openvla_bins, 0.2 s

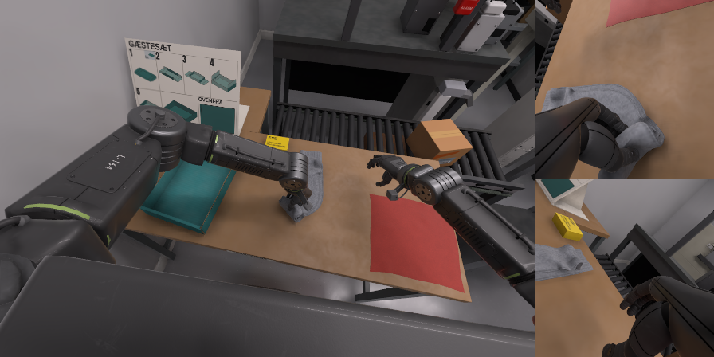R 332 -12 684, -4 33 94, -22 -92 32, 47, tips 13 10 104, 18 69 105, 3 69 106, -11 69 102, -23 71 92. L 78 89 688, -35 68 64, -74 22 -64, 7, tips 13 -30 105, 18 -49 105, 3 -49 105, -11 -43 102, -23 -44 92. Base. Head 8 59. Camera 1473, 0 -52 -86

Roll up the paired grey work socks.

128 128 128 128 128 128 148 128 128 128 128 128 128 128 128 128 128 128 128 128 128 128 129 127 129 116 113 134 0 128 129 128 128 128 128 128 128 128 128 128 128 128 128 128 128 128 128 128 128
